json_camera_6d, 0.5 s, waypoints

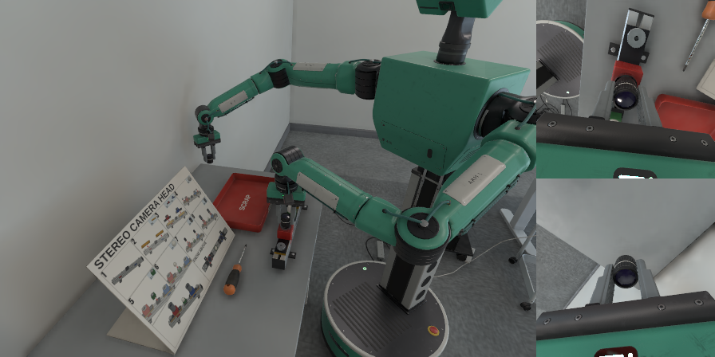R -273 -96 1413, 0 84 54, -82 31 -47, 30. L 55 127 946, 1 84 54, -98 -9 16, 30. Base. Camera 744, -1 -84 -54
{"right": {"position": [-0.273, -0.096, 1.413], "rotation": [0.565, 0.442, -0.696, -0.825, 0.308, -0.474], "gripper": 0.030}, "left": {"position": [0.055, 0.127, 0.946], "rotation": [-0.184, 0.528, -0.829, -0.983, -0.093, 0.159], "gripper": 0.030}, "base": [0.000, 0.000, 0.000]}

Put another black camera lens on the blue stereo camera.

{"right": {"position": [-0.183, -0.088, 1.330], "rotation": [0.920, 0.204, -0.333, -0.391, 0.498, -0.774], "gripper": 0.000}, "left": {"position": [0.055, 0.129, 0.947], "rotation": [-0.960, 0.156, -0.234, -0.281, -0.513, 0.811], "gripper": 0.020}, "base": [0.000, 0.000, 0.000]}
